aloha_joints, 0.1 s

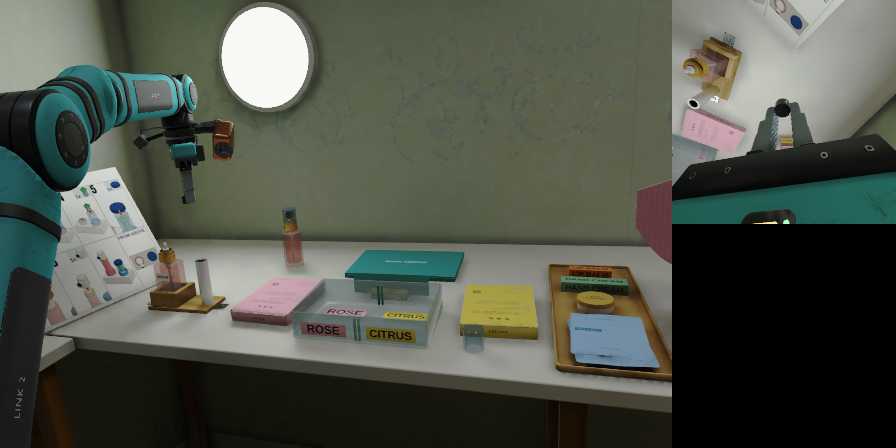R joints 43 29 61 0 90 66, 709 -595 955, 0 0 -100, 95 -33 -1, 18. Camera -427 -98 1168, 75 -61 -25, -64 -76 -9
[0.742, 0.507, 1.062, -0.002, 1.572, 1.160, 0.16]

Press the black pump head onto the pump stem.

[0.741, 0.492, 1.034, -0.002, 1.616, 0.934, 0.01]
